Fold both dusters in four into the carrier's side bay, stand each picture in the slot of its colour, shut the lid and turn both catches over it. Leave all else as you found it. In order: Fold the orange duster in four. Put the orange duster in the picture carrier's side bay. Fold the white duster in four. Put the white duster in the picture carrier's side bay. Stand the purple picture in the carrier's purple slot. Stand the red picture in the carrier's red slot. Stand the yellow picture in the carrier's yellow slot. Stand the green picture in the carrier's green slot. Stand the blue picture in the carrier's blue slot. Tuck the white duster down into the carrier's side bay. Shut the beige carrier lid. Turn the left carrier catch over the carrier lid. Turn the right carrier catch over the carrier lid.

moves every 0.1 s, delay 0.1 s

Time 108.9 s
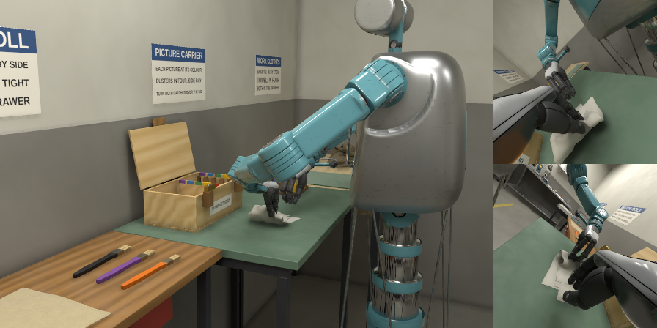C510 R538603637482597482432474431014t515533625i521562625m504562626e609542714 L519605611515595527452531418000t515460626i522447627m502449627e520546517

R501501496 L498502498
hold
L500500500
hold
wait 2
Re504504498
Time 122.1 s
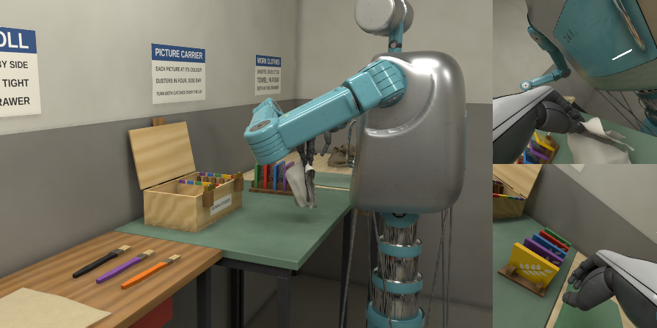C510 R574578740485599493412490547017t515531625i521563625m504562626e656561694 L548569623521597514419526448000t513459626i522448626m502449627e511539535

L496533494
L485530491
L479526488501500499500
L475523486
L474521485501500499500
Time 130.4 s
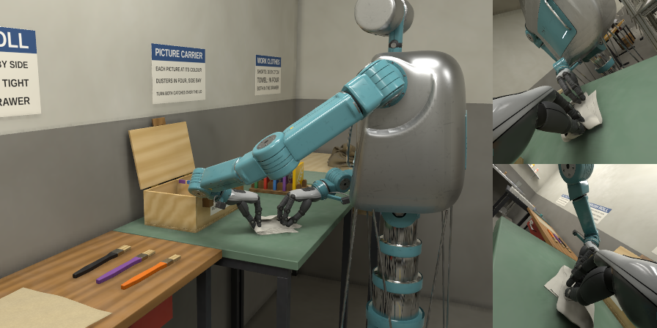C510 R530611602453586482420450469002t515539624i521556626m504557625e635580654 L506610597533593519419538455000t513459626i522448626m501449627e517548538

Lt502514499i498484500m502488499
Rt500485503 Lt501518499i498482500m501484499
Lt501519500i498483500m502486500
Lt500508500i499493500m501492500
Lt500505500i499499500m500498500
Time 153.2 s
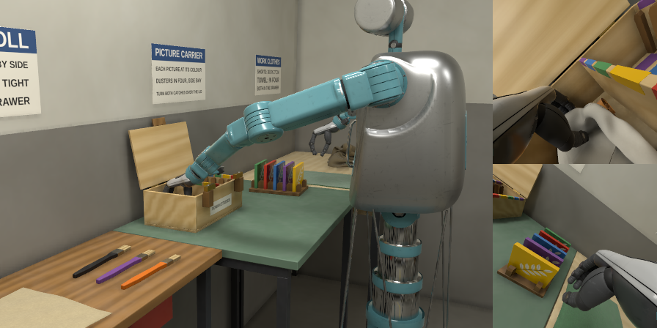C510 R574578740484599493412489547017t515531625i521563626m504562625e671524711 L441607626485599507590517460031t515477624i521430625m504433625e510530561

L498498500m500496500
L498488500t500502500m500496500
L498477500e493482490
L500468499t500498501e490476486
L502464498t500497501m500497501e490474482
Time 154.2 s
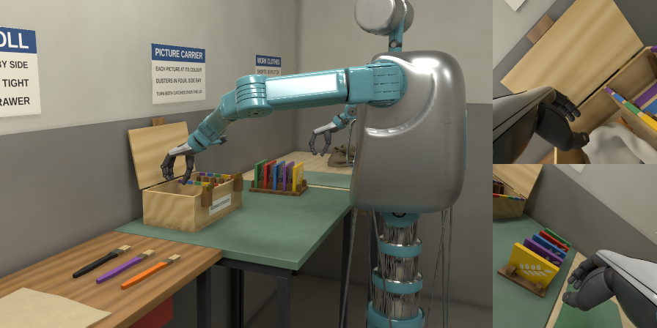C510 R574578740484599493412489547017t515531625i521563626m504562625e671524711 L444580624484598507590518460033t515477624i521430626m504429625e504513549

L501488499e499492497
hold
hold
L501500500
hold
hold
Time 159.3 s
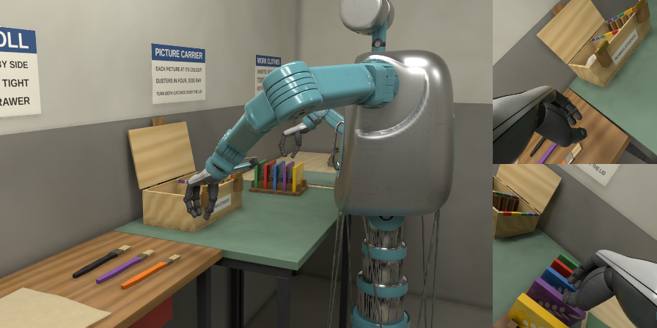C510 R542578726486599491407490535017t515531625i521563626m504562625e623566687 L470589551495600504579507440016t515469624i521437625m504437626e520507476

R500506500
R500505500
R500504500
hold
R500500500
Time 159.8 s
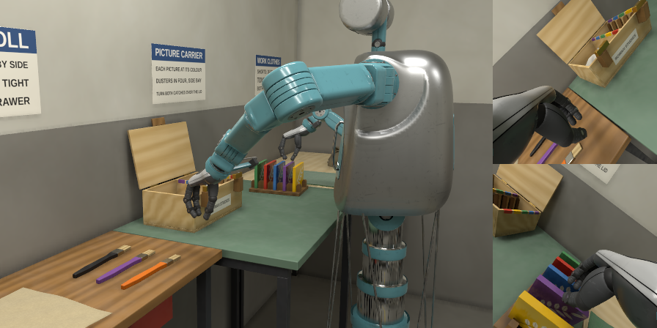C510 R541581726486599491407490535017t515531625i521563626m504562625e623567686 L470589550495600504579507440016t515469624i521437625m504437626e520508476

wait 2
R501511500499500501500
R502521500
R501521499
R501515499
R500508500
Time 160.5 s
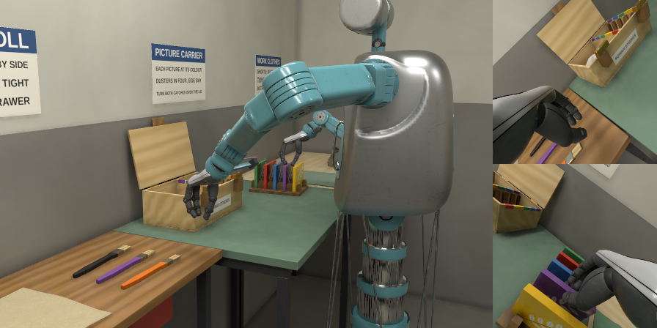C510 R542586726485598490407490535017t515531625i521563626m504562625e624568683 L470589550495600504579507440016t515469624i521437625m504437626e520508476

hold
hold
Rt500503500i500496500m500497500
Rt500502499i500497499m500499499
Rt500507498i499494498m500497499
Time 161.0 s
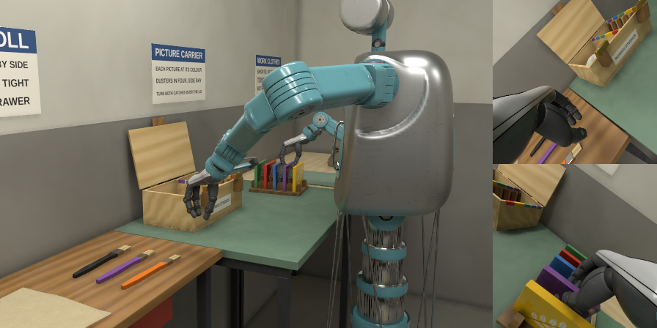C510 R542589726485598490407489535016t516531625i521562626m504562625e624568683 L470589550495600504579507440016t515469624i521437625m504437626e520507476

Rt499502500i500497500m500498500
Rt500501500i500499500m500500501
Rt501506498i500495498m500499499
Rt501513495i499492496m500497498
Rt501513495i499491496
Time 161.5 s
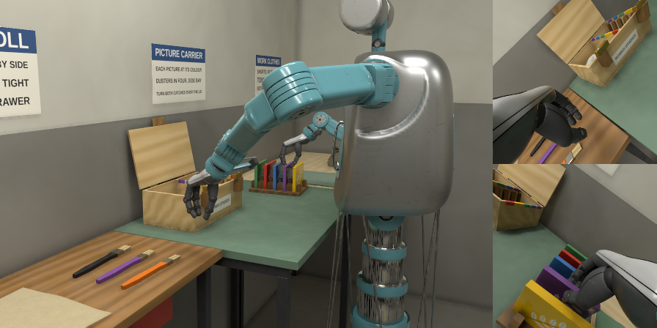C510 R542589726485598490407489535010t515534624i521559625m504560625e624568683 L470589550495600504579507440016t515469624i521437625m504437626e520507476

Ri499491497m500497499
hold
Rt501511497
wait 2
Rt502513496i500490497m500496499
R500491500
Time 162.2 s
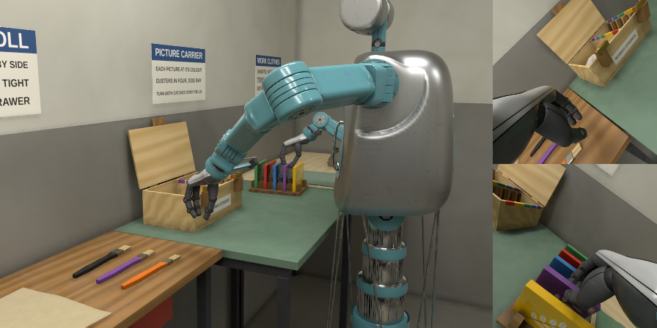C510 R542589726485598490407489535007t515536623i520558625m504559624e624568682 L470589550495600504579507440016t515469624i521437625m504437626e520507476

R500476500
R500461500
R500451500
R498448499
R495448497t501512496i499492497m500497499e485484525
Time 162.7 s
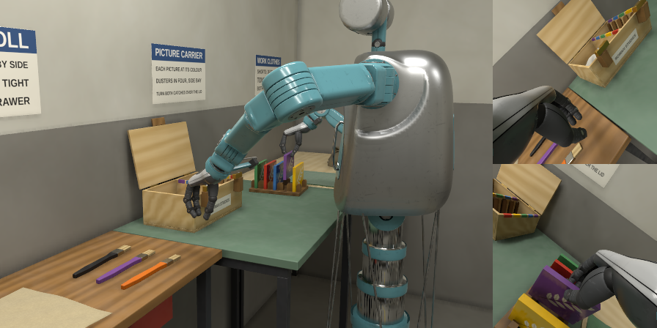C510 R542577726485598490407489535007t515536624i521557625m504558625e623565689 L470589550495600504579507440016t515469624i521437625m504437626e520507476

R483460488500501500500
R465480476
R452496468500501500500t502511497
R447501465i500492497
R446502464500501501500e457502498
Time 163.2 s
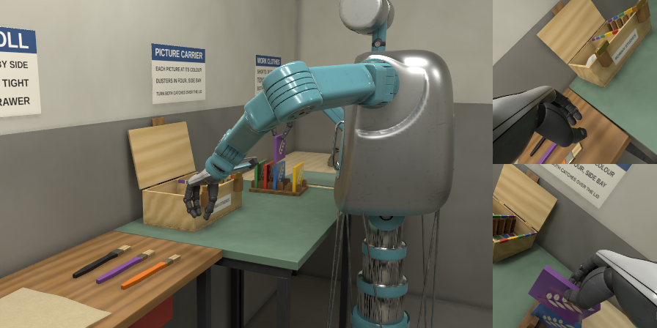C510 R529559717485598491407490536007t515536624i520558625m504559625e612559698 L470589550495600504580507440016t515469624i521437625m504437626e520507476

R446502464500502501500e453503492
R446501463t501510497m501498499e451502488
R447501464i500493498
R447502464500501501500t501509497i500494498m500498499
R446502464
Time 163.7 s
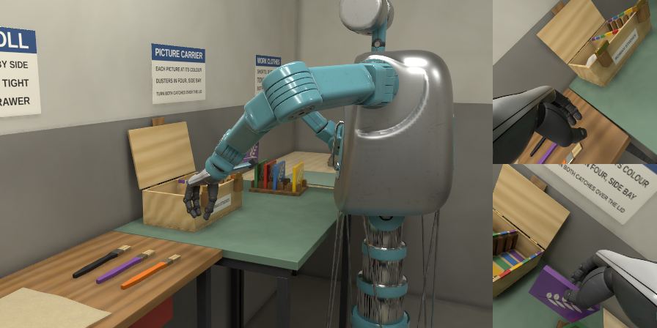C510 R501559699485599491408490538008t515535624i521557625m504559625e587559695 L470589550495600504580507440016t515469624i521437625m504437626e520508476

R446502463500501501500
R446502463500501501500t501508497m500498499
R446501463500501501500
R446501463
R447502463500501501500t501511497i499493497e462478474
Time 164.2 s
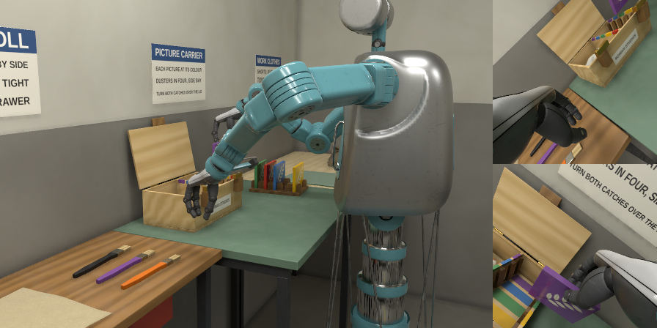C510 R473560680485598491409490540008t515535624i521557625m504559625e563555682 L470589550495600504580507440016t515469624i521437625m504437626e520508476

R450502464t502513496i499492497m500497499e465471482
R461501473500501501500e474473489
R478501486t502514496i500490497m500496499e485485493
R492501494t502513496e495496496
R498501498
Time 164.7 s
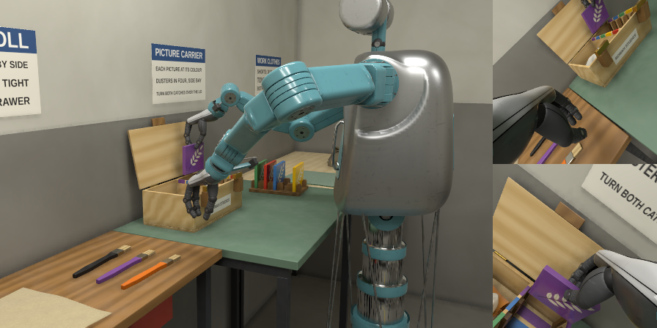C510 R451561666485599492410489542007t515536624i521558625m504559625e547543673 L470589550495600504579507440016t515469624i521437625m504437626e520508476

Rt502511496i499492497m501497498
Rt501509497i499493497
Rt501508498i499494498m500498499
R500501500499500500500t501507498i500495498
R501505501497502500500t501509497i500494498
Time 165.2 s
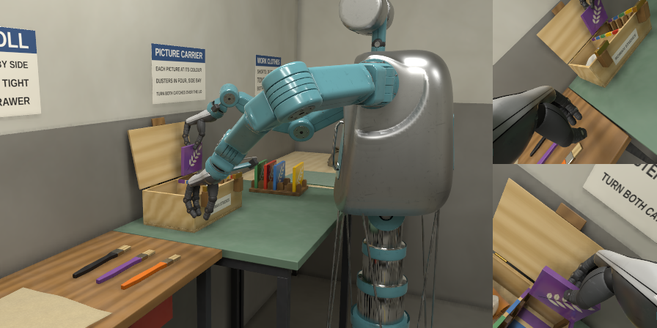C510 R450561665484598492410489542008t515535624i521557625m504558625e547543673 L470589550495600504579507440016t515469624i521437625m504437626e520507476

R502509502495503500500
R503509503
R503507504499501500500
R500507500502500499500
R497508495504500498500t502510497i499493498
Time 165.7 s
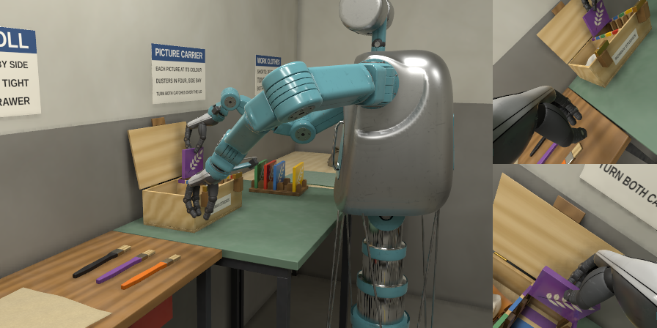C510 R451564666484598487411491545008t515535624i521557625m504559625e549545673 L470589550495600504579507440016t515469624i521437625m504437626e520507476

R497511494504500498500
R499515498
R501512501
hold
Rt501509497i500494497
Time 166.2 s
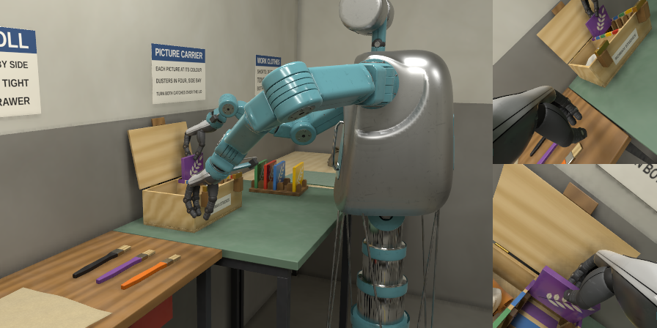C510 R451571665486599492411491545008t515535624i521557626m504559625e549546671 L470589550495600504579507440016t515469624i521437625m504437626e520508476

hold
Rt501508498
R500509500t501510497i499493498
R500525500t502512496i499491497m500497499
R501532499501500503500t502513496
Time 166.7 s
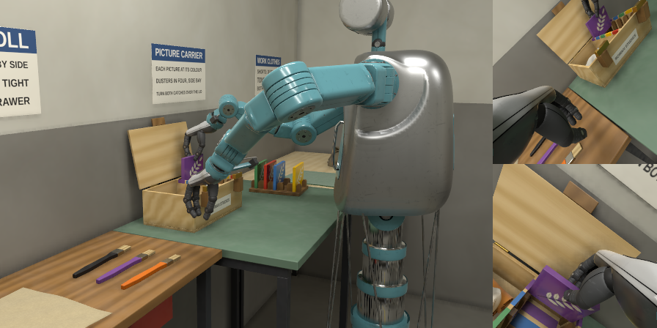C510 R451572665486599492411491545008t515535624i521557625m504559625e549546671 L470589550495600504579507440016t515469624i521437625m504437626e520507476

R501526499504500508500
R502517499506500512500t502512496
R503514499506500514500
R503513499507500515500t501510497i500492497
R503513499507500516500
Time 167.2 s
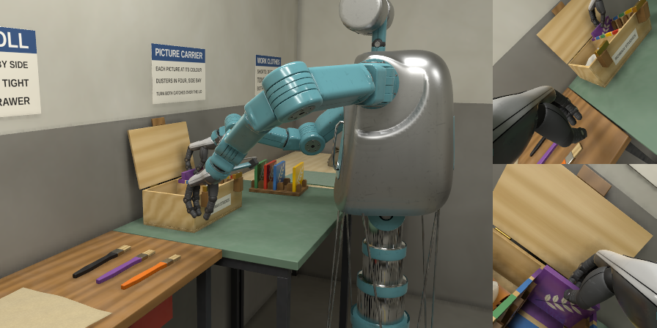C510 R451584665472596499413475543007t516536624i521558625m504559625e557556670 L470589550495600504579507440016t515469624i521437625m504437626e520507476

R503513499507500517500t501509497
R503513499507500516500e519516495
R502510498505500512500t500504499i499495498m500498499
R501506499503500506500t499500500i500499500m500499500
R500502499t500499500i500500499m500501500
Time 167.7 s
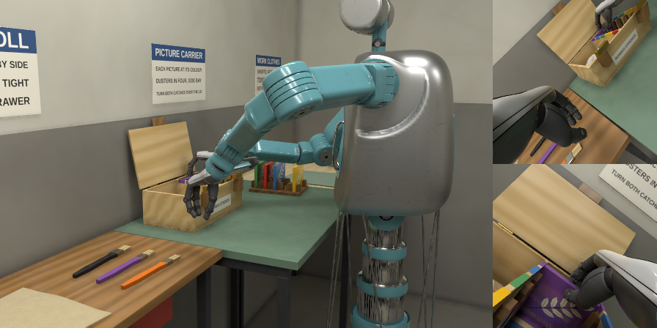C510 R452590665448585509424449539009t516536623i522560626m504560626e567565668 L470589550495600504580507440016t515469624i521437625m504437626e520507476

R501500500t500499500i500501500m500502500
Rt500498500i500501499
Rt500498500i500501500m500503500
Rt500498500
Rt500499500m500503500
R500500500
R500499500t500501500i500500499
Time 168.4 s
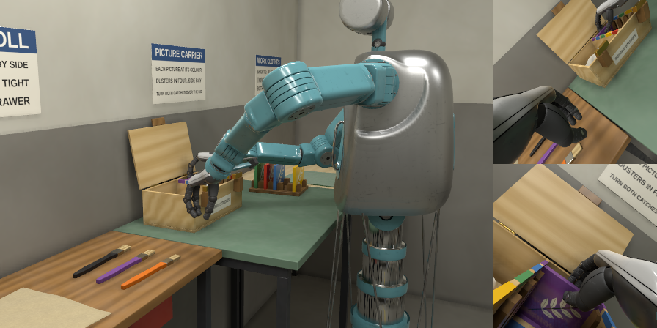C510 R452590665446584510425447538015t515532624i522563626m504562626e568565668 L470589550495600504579507440016t515469624i521437625m504437626e520507476

R500493500m500503500
R500484500
R502468502t500499500m500501500
R506453505m500499500
R511444511t500498501e498489523
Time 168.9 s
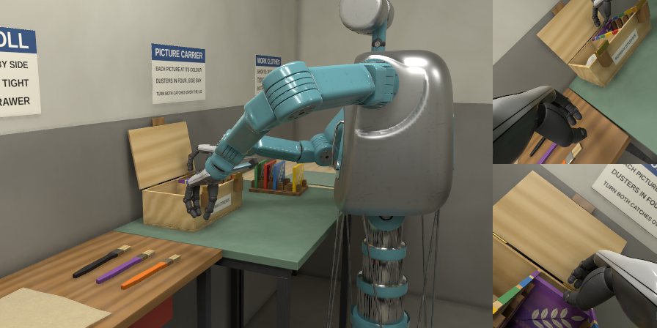C510 R453580665446584510425447539016t516532624i522563625m504565626e567564670 L470589550495600504579507440016t515469624i521437625m504437626e520507476

R516442516i499500501e499487527
R519443520e501486527
R522446522500500499500m501499500e502485526
R529456529498499496500e508484531
R536468536497499493500e516484536
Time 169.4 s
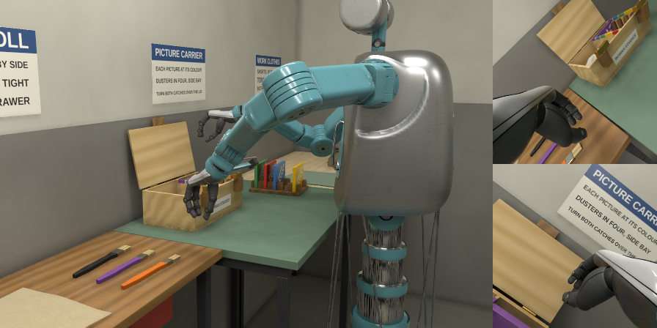C510 R463551674447584510424447538017t515531625i521563626m504564626e568558683 L470589550495600504579507440016t515469624i521437625m504437626e520507476

R541482543496498491500
R544494545496498489500
R545500546495498488500
R544501546495498489500
R544502547495498489500
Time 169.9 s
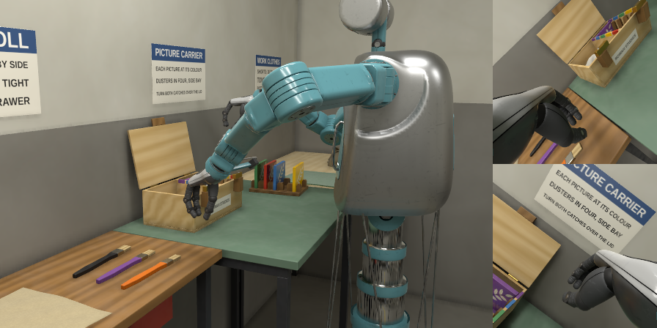C510 R485545697462592502415464539017t515531625i521563626m505563625e582550701 L470589550495600504579507440016t515469624i521437625m504437626e520508476

R544502546495498489500
R544505545495498488500
R543510544495497487500
R540520542495497487500
R536530539495498487500
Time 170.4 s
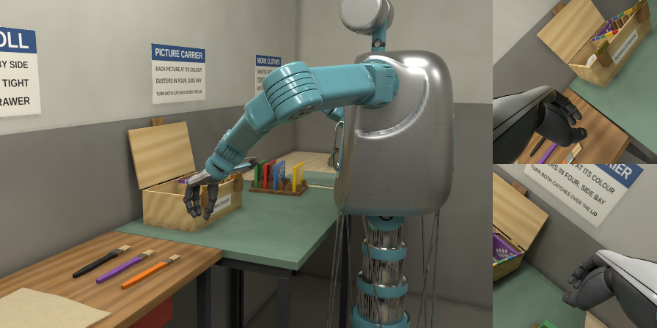C510 R509549720482598492408486537017t515531625i521563626m505563625e603540713 L470589550495600504579507440016t515469624i521437625m504437626e520508476

R530542531497499491500
R523551523
R516556515
R509554508
R504537503
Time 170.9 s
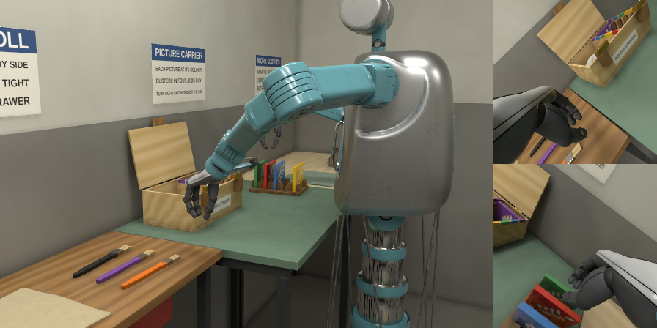C510 R523573733492599488406497535017t515531625i521563626m505563625e616542711 L470589550495600504579507440016t515469624i521437625m504437626e520508476

R501517501
hold
hold
hold
R499512500
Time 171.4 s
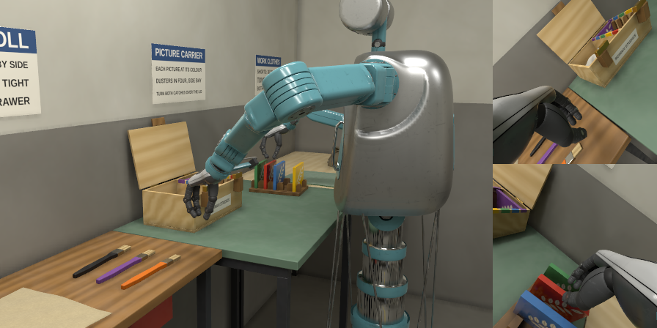C510 R523580733492599488407497536017t515531625i521563626m505563625e617546709 L470589550495600504579507440016t515469624i521437625m504437626e520508476

R499522501
R500522501
R501515500
R501508500
R501508499t500504500i500495500m499498501
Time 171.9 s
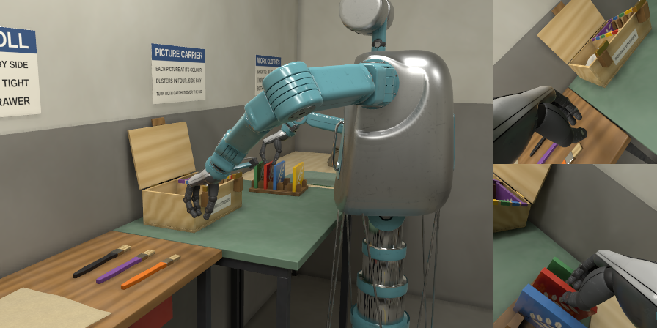C510 R523587733491599489407495535017t515531625i521563626m505562625e617549707 L470589550495600504579507440016t515469624i521437625m504437626e520508476

R501508500499500499500t500503499i500497499m499500500
Rt500508498i500494498m500499500
R500505500t501513496i500491497m500496499
Rt501515495i500490497m500495498
hold
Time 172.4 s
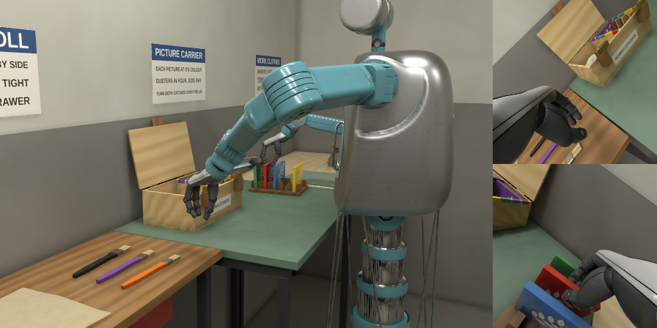C510 R523589733492599488407496535008t516536624i521559625m504560625e617549707 L470589551495600504579507440016t515469624i521437625m504437626e520508476

Ri499490496
hold
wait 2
R500484500
R500468500
R500456500
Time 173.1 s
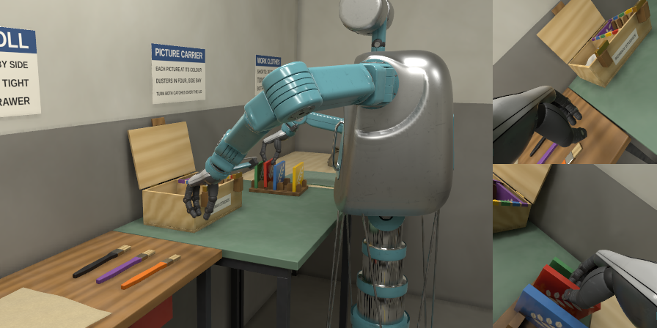C510 R523585733492599488407496536007t515536624i521558625m504559624e617548707 L470589551495600504579507440016t515469624i521437625m504437626e520508476

R500451499
R500448499
R497451494
R487469476e486493505
R477488457500501500500e479506499
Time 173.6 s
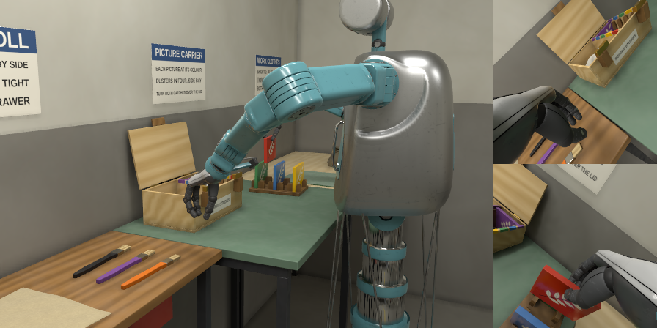C510 R522560731491599489407496536007t515536624i521558625m504559624e616538714 L470589551495600504579507440016t515469624i521437625m504437626e520508476

R472499446e473513495
R471501445500501500500
R471501445499501500500
R471501445499501501500
R471502445499501501500
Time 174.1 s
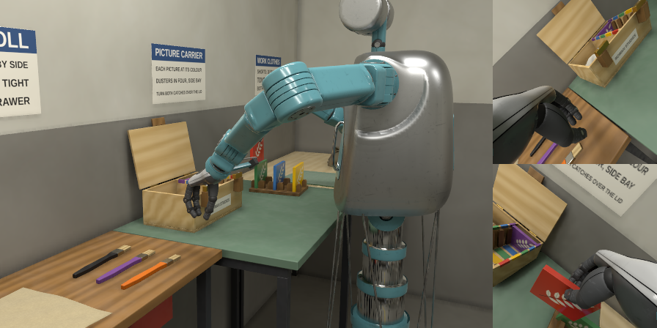C510 R507559703492599488407497538007t515536624i521558625m504559624e601544711 L470589551495600504579507440016t515469624i521437625m504437626e520508476

R472502445500501500500
R472501445500501500500
R472501445500502500500
R471502446
R471502446500501500500
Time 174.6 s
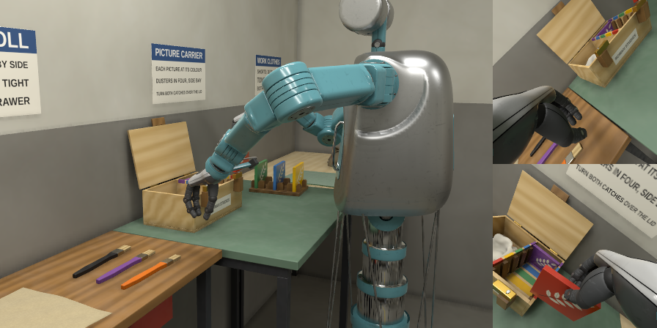C510 R492560674491599489409497540007t515536624i521558625m504559624e578551699 L470589550495600504580507440016t515469624i521437625m504437626e520508476

R473501447500501501500
R476501452500501501500
R484501469
R493500486
R498500496
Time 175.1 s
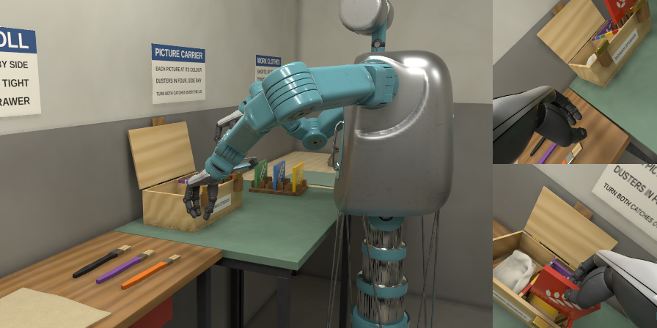C510 R480561653491599489409496542007t515536624i521558625m504559624e560552683 L470589550495600504580507440016t515469624i521437625m504437626e520508476

hold
hold
hold
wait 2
R503504501497502502500
R505508502494503503500
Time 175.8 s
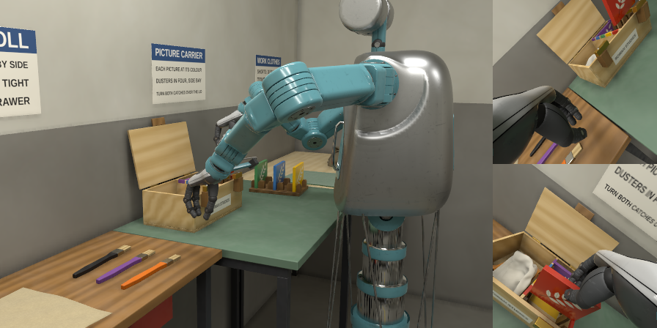C510 R480561652491599489409496542007t515536624i521558625m504559624e559552682 L470589550495600504579507440016t515469624i521437625m504437626e520508476

R505509504495503503500
R503508504499501501500
R500507500503500499500
R498507495505500498500
R498512495
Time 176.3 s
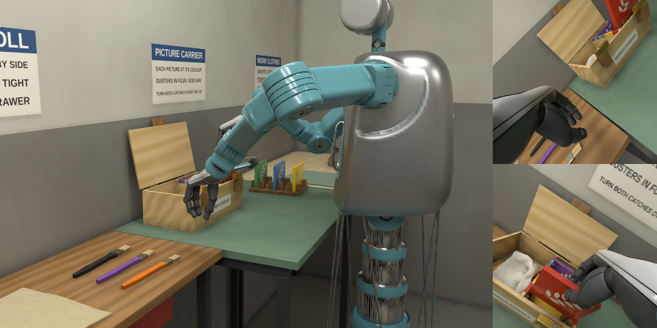C510 R481565653487598485411495545007t515536624i521558625m504559624e564555683 L470589551495600504579507440016t515469624i521437625m504437626e520508476

R499518498501500499500
R500529500
R500537500500500499500
R499539500498500496500
R498535501496500491500
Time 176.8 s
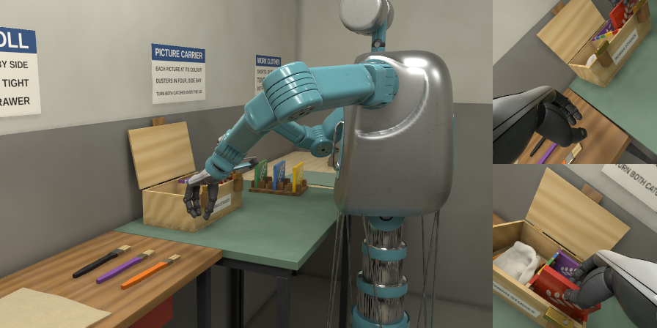C510 R481577652490599488411496545007t515536624i521558625m504559624e567559681 L470589550495600504579507440016t515469624i521437625m504437626e520508476

R498527501495500489500
R498518501495500491500t502510497i499493498
R498509501497500495500t501504499i500498499m500499500e495495500
Rt500499500i500501500m500501500
R500502500500500499500t500499500i500502500m500502500
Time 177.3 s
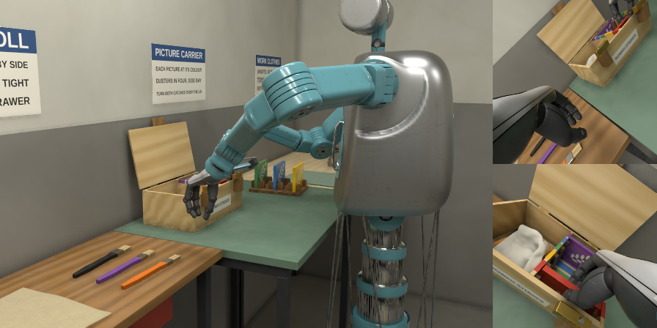C510 R480590652504598481411512544008t515536624i521558625m504559624e565559679 L470589550495600504580507440016t515469624i521437625m504437626e520508476

Rt500498500i500502500m500503500
Ri500502500
Rt500498500m500501500
hold
hold
R501494499
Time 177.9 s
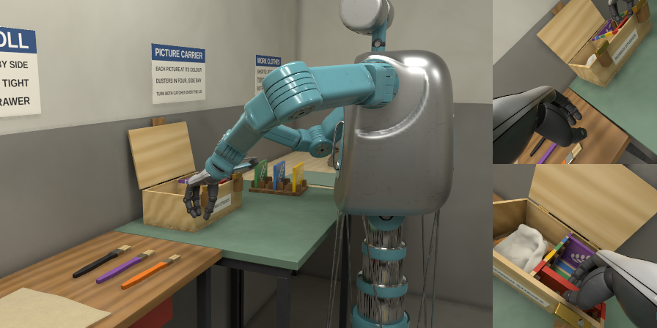C510 R480590652505598481411513544012t515534624i521561625m504562624e565558679 L470589550495600504579507440016t515469624i521437625m504437626e520507476

R502485500t500498499
R504466503
R508453508t500498500
R515447515i500501501
R523448523t500497501i500502501m500502501
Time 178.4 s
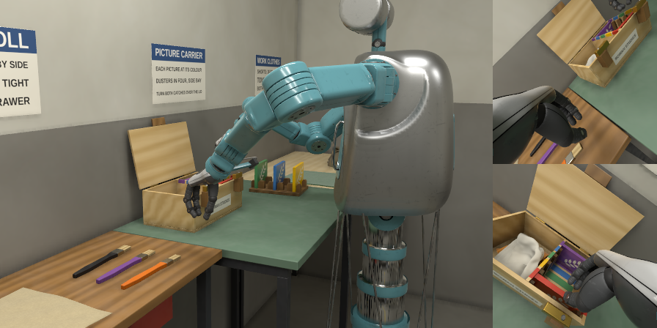C510 R482575654504598481411513544015t515532623i521561625m504562624e563555681 L470589550495600504579507440016t515469624i521437625m504437626e520507476

R530455531t501502500i500499500m500500501
R535464536501499501500t500500501i500501500m500500501e520488533
R540478540501498502500e536486543
R544490544501498502500i500501500e549489543
R546498545501498502500
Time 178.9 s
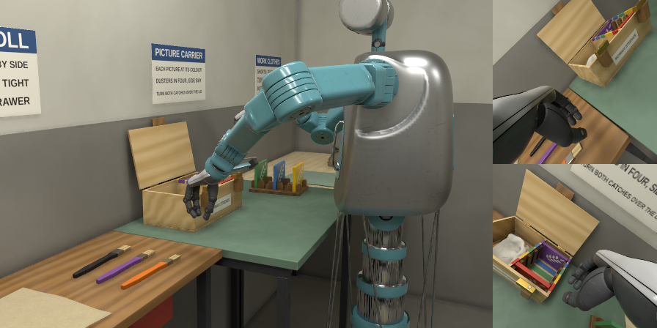C510 R500556672502598482410509543016t515531625i521563625m504563626e571549696 L470589550495600504579507440016t515469624i521437625m504437626e520508476

R547501545502498502500
R546502545502498502500
R545501544502498502500e568489516
R545501544502498502500e566493505
R545502544502498502500e561500495
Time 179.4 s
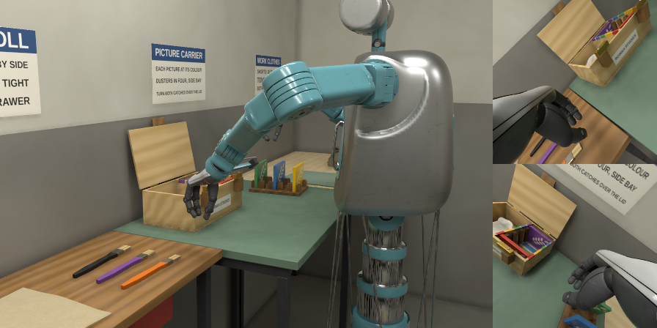C510 R524557695497599485408504540016t515531625i521563625m504563626e605544711 L470589551495600504579507440016t515469624i521437625m504437626e520508476

R544504544502498502500e553509485
R544509544502498503500
R540522541502498502500
R535536535501499501500
R524547524
